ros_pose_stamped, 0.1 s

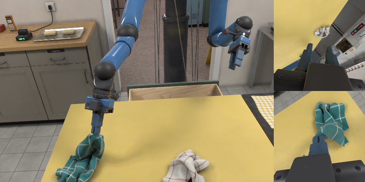R 806 -410 943, 52 -21 -83, -38 -93 0, 2. L 512 182 1025, 75 -35 -56, 66 26 71, 33. Base. Camera 1492 -210 1547, -84 -4 -54, -1 100 -7
right_pose: {position: {x: 0.8056, y: -0.4102, z: 0.9431}, orientation: {x: 0.939, y: -0.184, z: 0.286, w: 0.055}}
right_gripper: {position: 0.0024}
left_pose: {position: {x: 0.5125, y: 0.1820, z: 1.0254}, orientation: {x: 0.594, y: 0.655, z: 0.138, w: 0.446}}
left_gripper: {position: 0.0334}
base: {forward: 0.0000, left: 0.0000, turn_left: 0.000}

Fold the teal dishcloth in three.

right_pose: {position: {x: 0.8017, y: -0.4083, z: 0.9515}, orientation: {x: 0.940, y: -0.165, z: 0.292, w: 0.058}}
left_pose: {position: {x: 0.5127, y: 0.1820, z: 1.0256}, orientation: {x: 0.594, y: 0.655, z: 0.138, w: 0.446}}
